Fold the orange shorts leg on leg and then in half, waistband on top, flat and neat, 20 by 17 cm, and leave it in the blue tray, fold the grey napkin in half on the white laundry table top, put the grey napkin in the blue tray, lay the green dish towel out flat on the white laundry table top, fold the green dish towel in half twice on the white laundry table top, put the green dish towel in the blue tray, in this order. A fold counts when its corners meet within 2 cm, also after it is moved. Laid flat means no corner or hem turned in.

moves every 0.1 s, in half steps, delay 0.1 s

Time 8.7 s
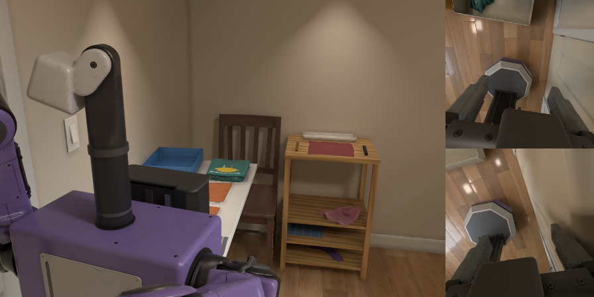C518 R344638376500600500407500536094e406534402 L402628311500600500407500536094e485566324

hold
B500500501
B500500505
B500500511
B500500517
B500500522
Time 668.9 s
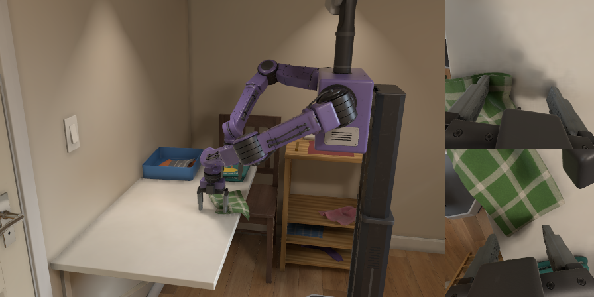C518 R508664662496600501402496522070e552556712 L490682622500600500402500522092e521594552

hold
L502492499
L504478498501500502492
L517452498
L531430499501500502492
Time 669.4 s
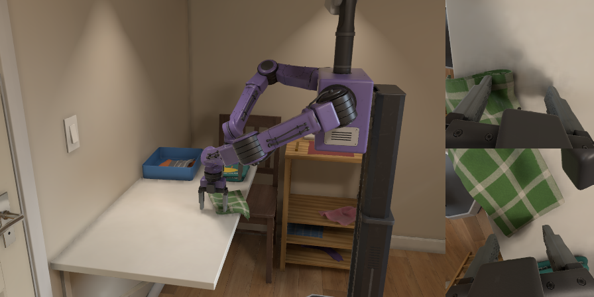C518 R508664662496600501402496522070e552556712 L491681622500600500402500522084e521594551

L539428497500500504500
L539440497500500504493
L537454497501500506500
L530462498501500506500
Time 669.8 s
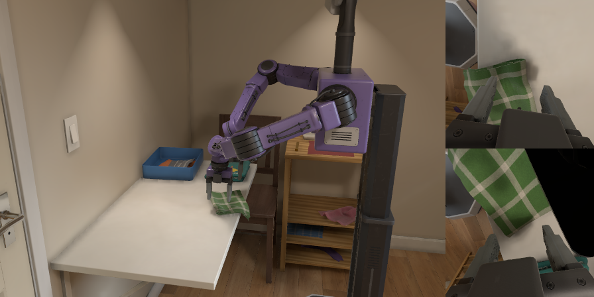C518 R508664662496600501402496522070e552556712 L497669622498600501402497522070e519588545

L522474500500500504500
L511486499
hold
L502500499500500500500
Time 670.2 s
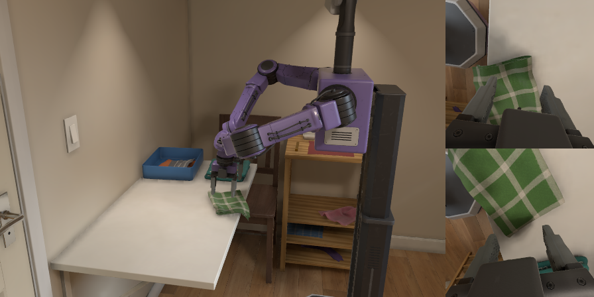C518 R508664662496600501402496522070e552556712 L500665621495600501403495522070e519585542

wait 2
R487514500500484500482 L507514501501484497482
R475530500501468497463 L514526501500468496463
R464542501501456497500 L520538503500456496500e513538507
R462546500500452496480 L521538505500452496460
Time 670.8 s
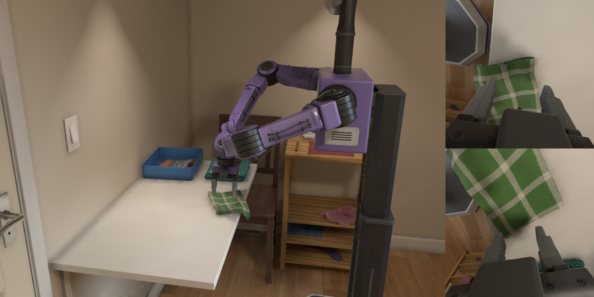C518 R507665662497600501401497515034e551558712 L501667621496600501401496514070e519587542

R462546500500450496500 L522540504500450496500
R466546500501452497500 L522540502500452496500
R474550498499466498500 L520548503500468496471
R484554499 L515552503501484497500
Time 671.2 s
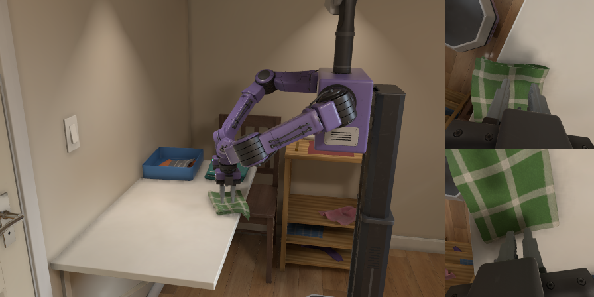C518 R500673662500600500401500486014e549567707 L505674622499600500401499486030e522593544

R493548499 L508548503
R498538501 L503536501
R500522500e500520496 L500520500
Re503512501
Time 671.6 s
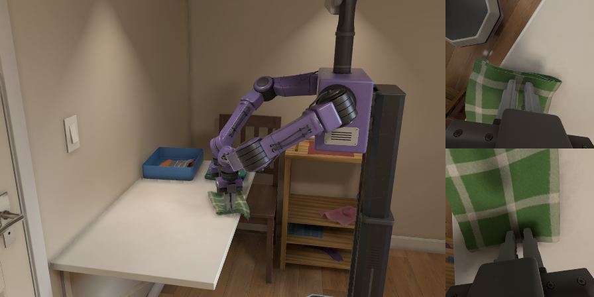C518 R498682662500600500402500478014e548574704 L507682622500600500402500478014e524597546

hold
hold
hold
hold
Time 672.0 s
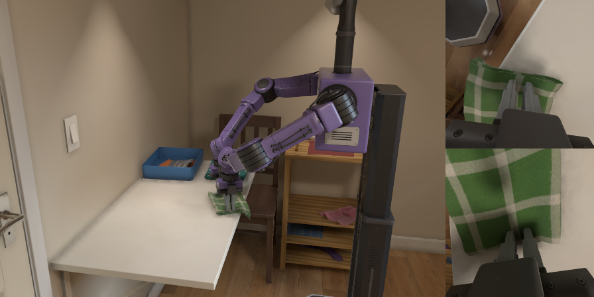C518 R498683662500600500402500478014e548575704 L507682622500600500402500479014e524598546

hold
R498502501500506500500 L493504499500504500500
R498502501500510500500 L486504499500510500500
R498502501500516500500 L476504497500514500500
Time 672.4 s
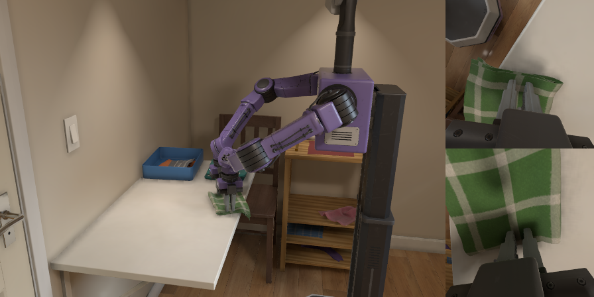C518 R498683662500600500402500479014e548575704 L507682622500600500402500479014e524598546

R498502501500518500500 L470504495500518500500
R497502499500520500500 L468504494500520500500
R497502499500520500500 L469504493500522500500
R499502498500520500500 L468504494500522500500
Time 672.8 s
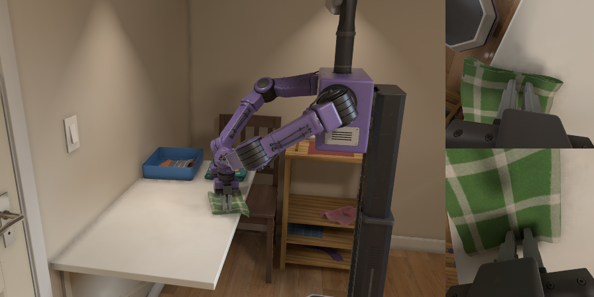C518 R498683662500600500401499488014e548574704 L503682622500600500401500488014e523597547

R499502498500522500500 L468504494500520500500
R498502496500522500500 L468504494500520500500
R498502496502522499500 L468504494500520500500
R498502496502520499500 L468504494501522502500
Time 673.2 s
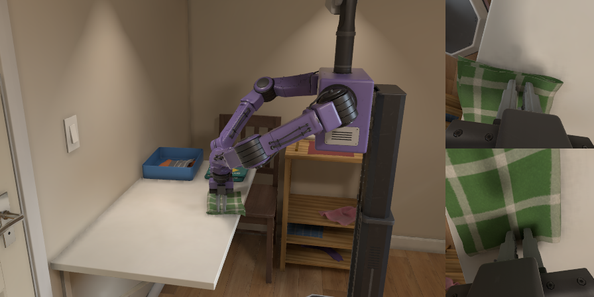C518 R498683662499600500400499500014e547574703 L498682621500600500400500500014e522595548

R497502495500520500500 L467504497501522502500
R497502495500520500500 L467504497501522502500
R497502495500520500500e498504496 L468504499500520500500
R497502495500518500500 L471504497500518500500
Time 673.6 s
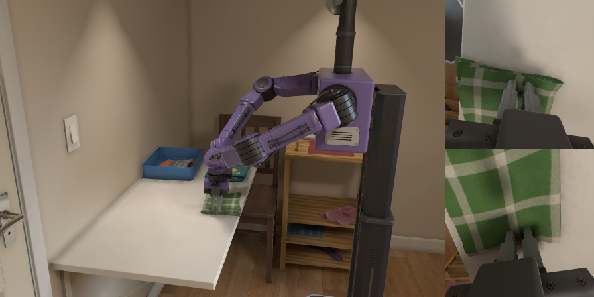C518 R498682661499600500401499512014e547573702 L493682621500600500401500512014e522594549

R498500496500516500500 L477502499500514500500
R499488498 L486490499500510500500
R501474497500506500513 L493476499500506500513
R508460498 L504460498
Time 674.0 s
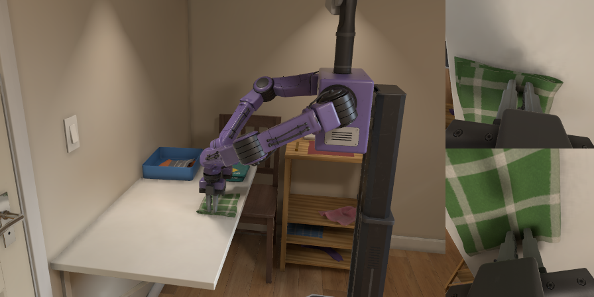C518 R497682661499600500402499521014e547573701 L489682621500600500402500521014e521593551

R519452497500500500513 L517452498500500500518
R526448498 L525450496500500500500
R529450499500500500515e510460524 L528450497501500502515e497482472
R529456499 L531456495
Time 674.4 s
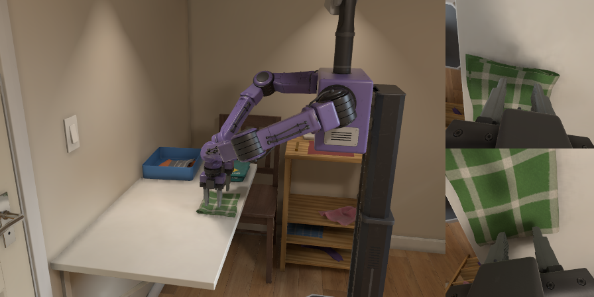C518 R500675660499600500402499522040e547566704 L491675620500600500402500522041e520590548

R531462495501500502515 L534462496501500506515
R533466494500500504500 L537466494502500508500
R533470494500500504500 L537470494502500508500
R522478495 L529478494
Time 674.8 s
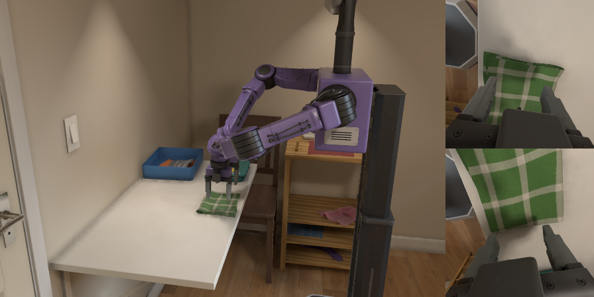C518 R505668660498600501402498521070e549559708 L496668620497600501402497522071e520587542

R512490498501500502500
hold
hold
R498500501
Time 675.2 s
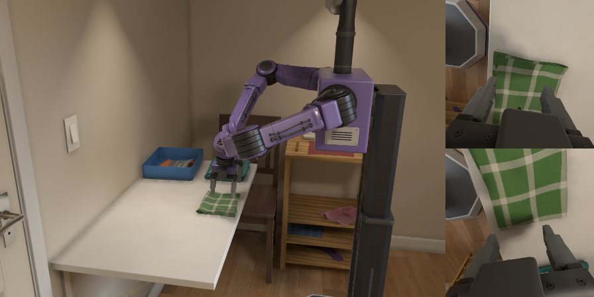C518 R508665659496600501402496522070e550556709 L500665619495600501402495521071e520585540

hold
hold
hold
L501498502
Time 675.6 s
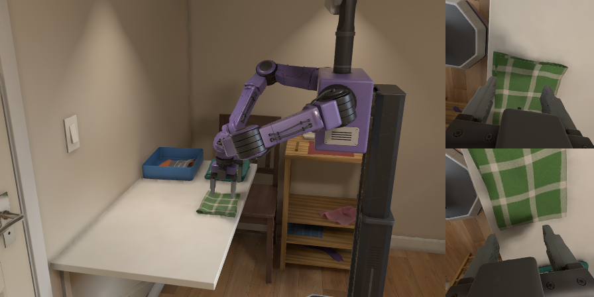C518 R508665659496600501402496522070e550556709 L500665619495600501402495521071e520585540

hold
hold
L502500499
hold
hold
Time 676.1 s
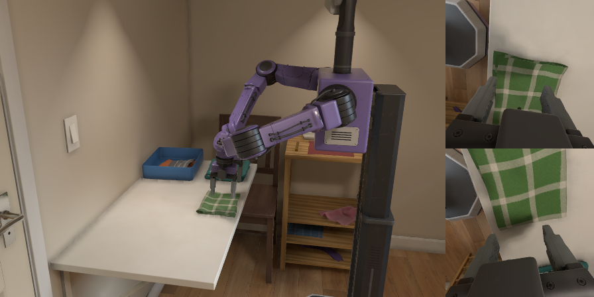C518 R508665659496600501402496522070e550556709 L500665619495600501402495522071e520585540

hold
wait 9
R490518498499500498485 L492520497499500498485
R481538499500500496470 L483538498497500495470
R474554498499500494500e485556481 L478556496498500492500
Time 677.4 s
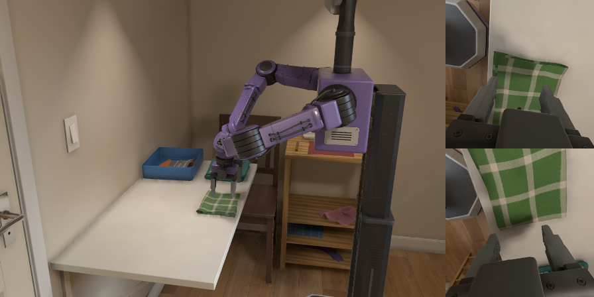C518 R507666659496600501402496522055e550556709 L500665619495600501402495521056e520586540

R474560498499500494500 L475558495498500492500
R479562500 L480562497
R485560501 L487558500
R492550502 L494550501
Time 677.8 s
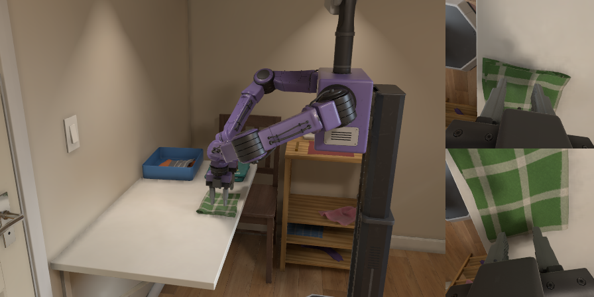C518 R503675659500600500402500522040e547566705 L496675618500600500402500522041e520590544

R496538502 L498536501
R504522498 L504520498
R510510497 L508508498
R520504496 L516504496
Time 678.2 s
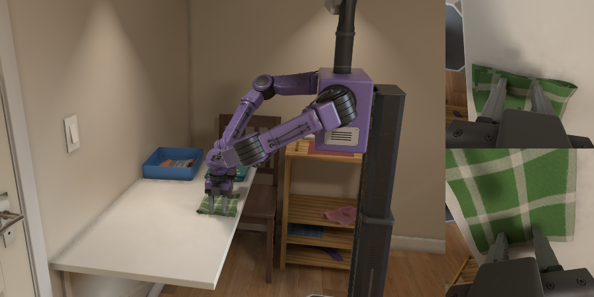C518 R502683659500600500402500522040e547571702 L495682618500600500402500522041e521593546

R529504494 L522504495
R533504494e502496508 L526504493
R537504492 L528504492
R537504492 L530504493
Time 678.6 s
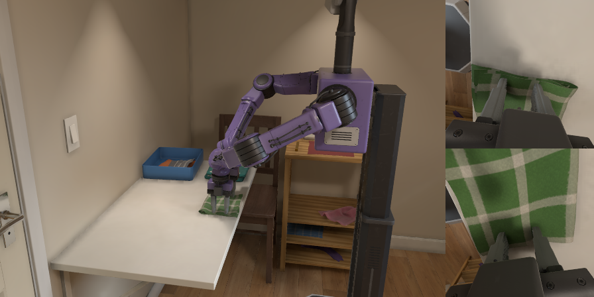C518 R505682658499600500402499522040e547570703 L498682618499600500402499522040e522593545

R537504494 L530502493
R536504495 L530504493
R536504495 L528504492
R529504496 L524504494
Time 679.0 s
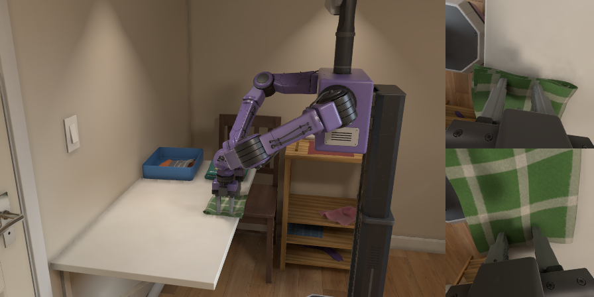C518 R511682657499600500402499522040e547568704 L502682617499600500402499522040e522593542

R522504495 L520504494
R514504497
hold
hold
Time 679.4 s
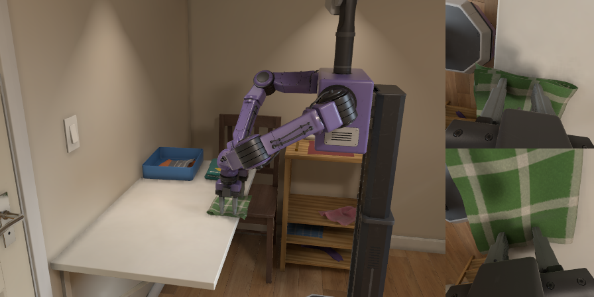C518 R515683656499600500402499522040e547567704 L505682616499600500402499522040e522593541

hold
R504490500 L502490499e503502494
R504476500500500500503e506484511 L504476498
R505462502502500508500e505468513 L505462497501500506500
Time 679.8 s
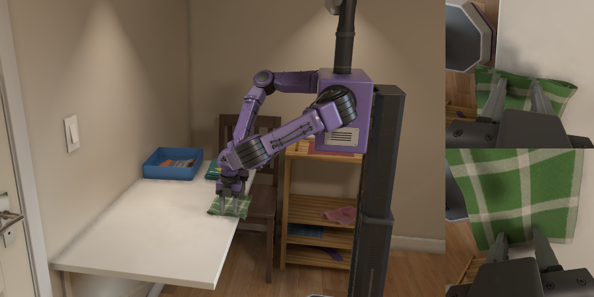C518 R515682656500600500402500522040e547566704 L506682616499600500402499522041e522593541

R507454501503500514500 L508456498503500514504
R511454499504500520500 L510454497504500520500
R512456498506500524500 L512456496506500524500
R515466499509500529500 L513466495507500530500
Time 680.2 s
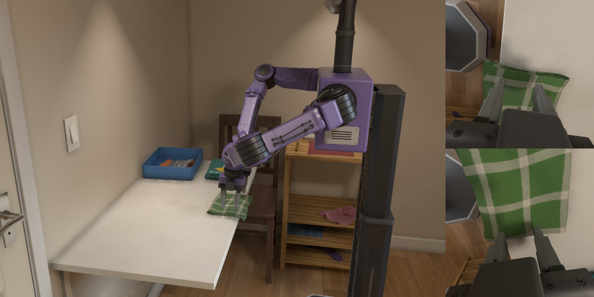C518 R516675656491600502403491522043e548560706 L507674615491600502403491522045e522590537

R520478499510500536503 L517480493508500537500
R521486498510500540500 L521488493508500541500
R522490495509500543500e497510495 L524488494509500543500
R522488495509500543500e497522499 L525488496509500543500
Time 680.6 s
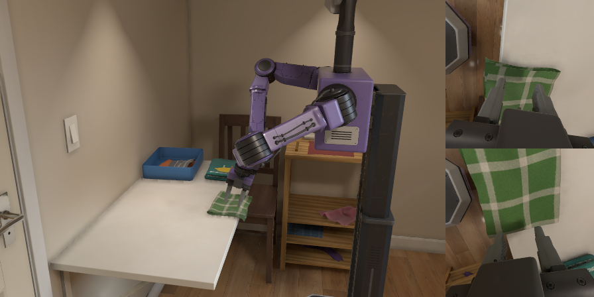C518 R520671656471595507407470520046e548554704 L510671614470595506407470521045e523588533

R522488495509500543500 L524488494511500542500
R522486495509502543500 L523488492511500542500
R524488494508500545500 L523488492509500543500e502514508
R526496493508500545500 L526496493510500545500
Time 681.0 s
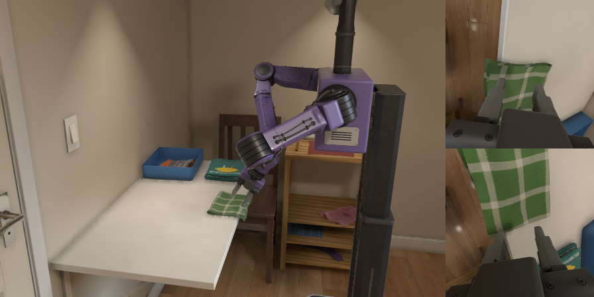C518 R523669655451586512416449518046e547558704 L513669613451586511416449519045e523589532

R526504493510500545500 L529504494510500545500
R527510495509500543500 L531510495510500545500
R529512494509500543500 L531510495509500543500
R529512494510500545500 L530512493509500543500
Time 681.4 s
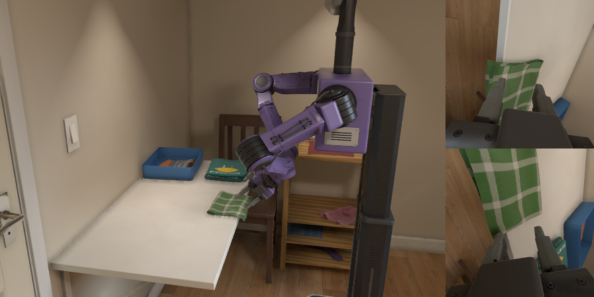C518 R528669654428568516434427515046e545569699 L519669612428568516434426515045e523593536

R530512493510500545500 L530510493509500543500e509540556
R532510492510500545500 L532510492510500545500
R532512492509500543500 L533512494509500543500
R527520495510500540500 L527522495510500540500
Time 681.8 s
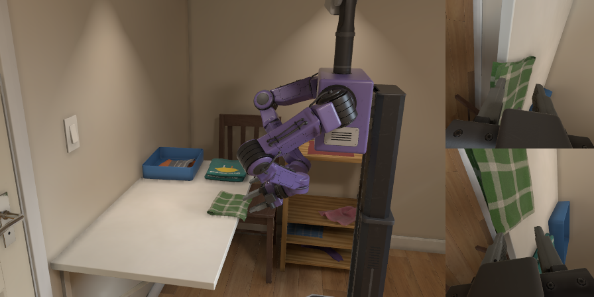C518 R533671653414547520455411510046e548587695 L524671610413546519455411510045e525599545

R520532496508500537500 L519532497508500537500
R515540499509500534500 L514540497508500532500
R514544497507498530500 L514544497507500530500e550560519
R514544497507498530500 L513544495507500530500e561568500
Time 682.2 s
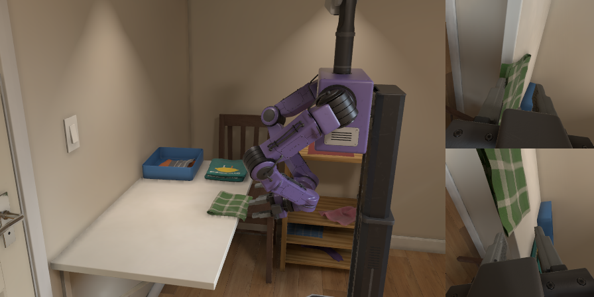C518 R537676652406526522475403506046e557604695 L527676610406526521475403506045e529608555

R513542495506498529500 L515542494506500529500e568568487
R510530497504500520500 L511530494504500520500e548546488
R506514499
hold
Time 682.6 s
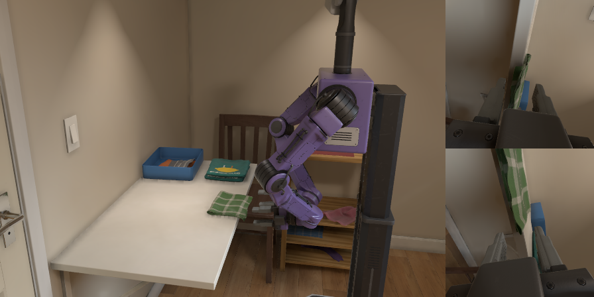C518 R539683651403510522490401502046e565616691 L530683609403510521490401502045e540618555

hold
hold
R472506508 L476504506
R448510514 L454510511
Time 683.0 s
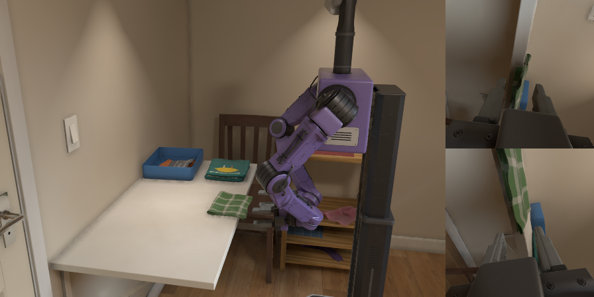C518 R539683652403510522490401503046e566616691 L529683609403510522490401502045e540619554

R438510515 L441510513
R447506512 L449508511
R459502508 L459502508
R467500506500500500493 L468498508500500500495
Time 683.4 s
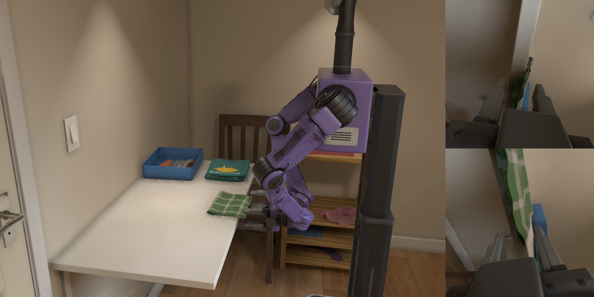C518 R529685654403510522490401502046e561612688 L521685611403510522490401502045e538617557

R476494506 L478494505
R487492505500500500491 L486492503500500500488
R496490502 L496492502
R502492499500500500491 L500492500500500500491
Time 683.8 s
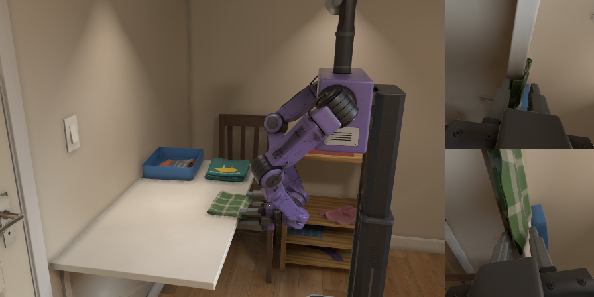C518 R525684655403510522490400502030e559610686 L517684612403510522490400502031e536615557

R504492498 L504492500
R504494498500500500490 L504492500500500500493
R503496501500500500493 L504494500
R503498501500500500497 L504496498500500500494
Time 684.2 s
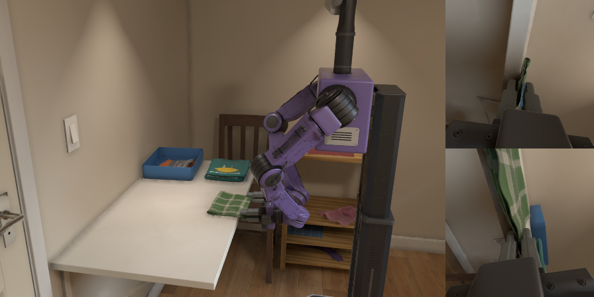C518 R526683654403510522490401502011e558609687 L517682612403510522490401502015e535615557

hold
R502502499500500500495 L502500499500500500495
L502502499
hold
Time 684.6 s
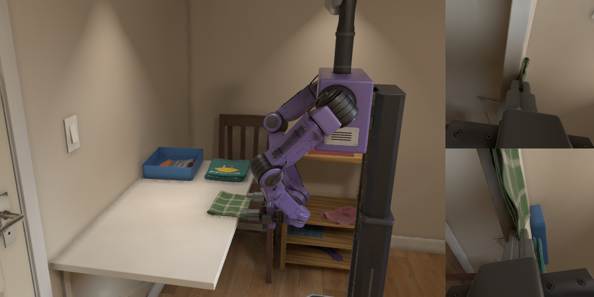C518 R526682655403510522490401502004e559609688 L518682612403510522490401502004e535614556

hold
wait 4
R498492501499500494500 L498494501499500494500
R496484500498500488500 L496486502497500486500
R494478501497500481500 L492480502497500481500
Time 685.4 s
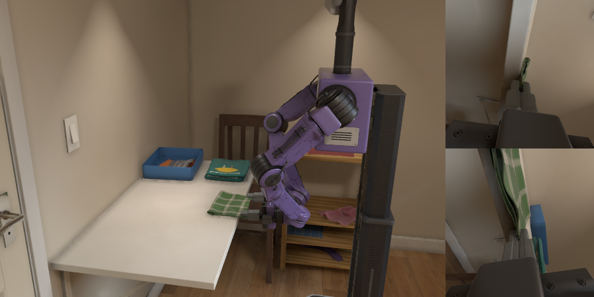C518 R526683655403511522490401503004e558609688 L518682612403511522490401502004e535614556

R492476502496502480500 L492476502496500480500
R492472502496502475500 L489472501495500478500
R490466503494500471500 L489466501494500471500
R488464502493500470500e462416513 L488464502493500470500
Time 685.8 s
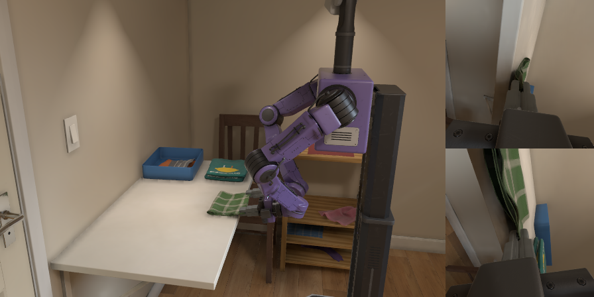C518 R525679655405523522478403505004e553601689 L517679612405523521478403505004e530609553

R488464502492500468500 L488464504494500467500
R488464502494500467500 L488464502494500467500
R488462504494500467500 L488462502494500467500
R484460504495500464500 L484460504492500463500e483452446
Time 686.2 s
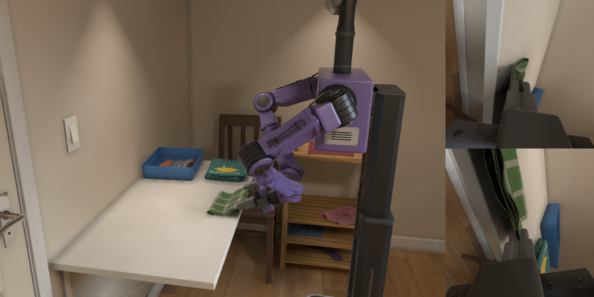C518 R523672655411541520460409509004e546586691 L515673613411541520460409508004e525600546

R480456506493502461500 L482456505491500462500
R479452507491500457500 L479452507492500459500
R479450507491500457500 L479450507491500457500
R480450504491500457500 L479450507493500456500
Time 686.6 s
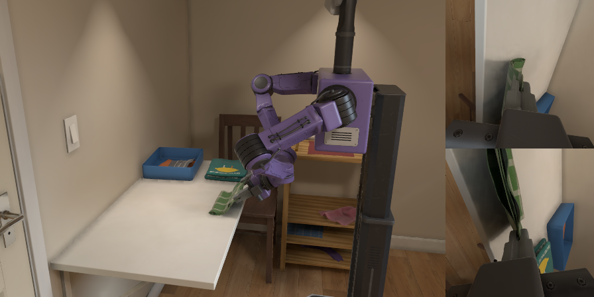C518 R520665656422560519441420512004e544566694 L512665613422560517441420512004e522592538

R480452504491500457500 L480452506491500457500
R478452505492500459500 L479452507492500459500
R477452508491498462500 L479452507493500461500
R475452509492498463500 L477452508494498463500
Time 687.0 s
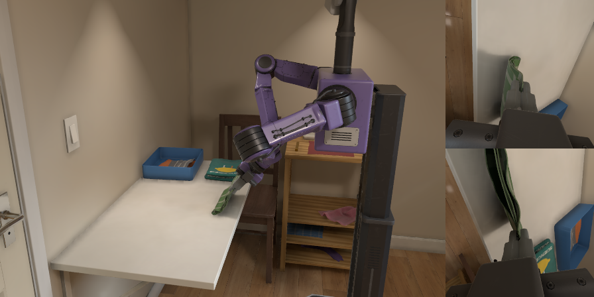C518 R516657657439578515424437516004e547547699 L508657614439578514424437516004e521583531

R473450510492498463500e537432523 L478452509493498465500
R475450509493498465500 L480450508493498465500
R475450509493498465500 L480452508493498465500
R473450512494496471500 L481450512495496469500
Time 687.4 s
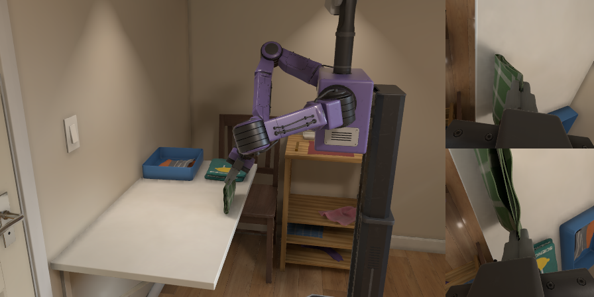C518 R512649659457590511412456517004e554535703 L504649616456589510412455517004e520577530

R470450516496494475500 L483452516496494475500
R472452519496492480500 L485450519496492480500
R474454520498492483500 L487454518498492483500
R482468514498492488500 L491466514498494488500
